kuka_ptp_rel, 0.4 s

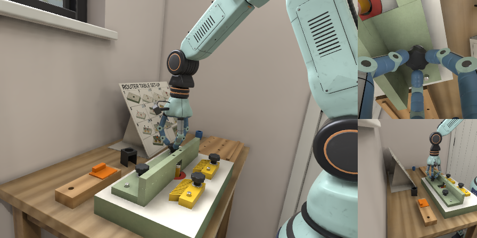R joints 21 9 115 6 45 29, 370 -146 77, 1 0 -100, 59 -81 0, 27, tips 0 -22 147, 18 10 147, -18 10 147. Torso joints 171. Base. Camera 167 481 312, 29 -93 -23, -94 -32 10

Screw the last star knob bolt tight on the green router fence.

PTP_REL {A1 0.11, A2 -0.81, A3 -0.14, A4 0.05, A5 0.94, A6 32.31}
GRIP(25.1)
